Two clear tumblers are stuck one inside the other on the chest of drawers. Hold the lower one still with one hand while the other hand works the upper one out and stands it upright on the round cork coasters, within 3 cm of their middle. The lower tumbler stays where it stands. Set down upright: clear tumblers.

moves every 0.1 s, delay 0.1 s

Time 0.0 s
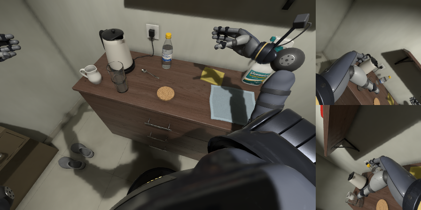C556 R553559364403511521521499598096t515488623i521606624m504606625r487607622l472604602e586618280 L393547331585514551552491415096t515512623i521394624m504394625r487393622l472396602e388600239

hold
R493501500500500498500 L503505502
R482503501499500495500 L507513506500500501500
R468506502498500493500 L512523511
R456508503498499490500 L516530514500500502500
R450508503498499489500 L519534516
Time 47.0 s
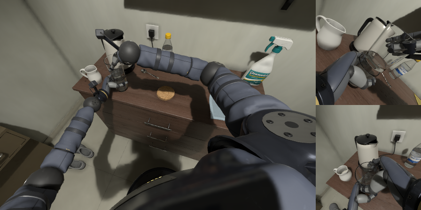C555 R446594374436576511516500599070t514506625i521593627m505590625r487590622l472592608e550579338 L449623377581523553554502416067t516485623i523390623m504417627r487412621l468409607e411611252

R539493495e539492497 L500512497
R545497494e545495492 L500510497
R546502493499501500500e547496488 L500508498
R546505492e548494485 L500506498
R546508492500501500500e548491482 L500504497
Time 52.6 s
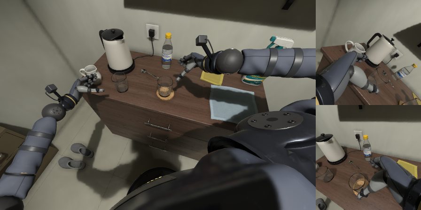C556 R523592359437576513520500598096t515487623i521606624m504606625r487607622l473601604e620539295 L423611358581524553554500416096t515512623i521394624m503393625r487393622l472395602e393607233

done
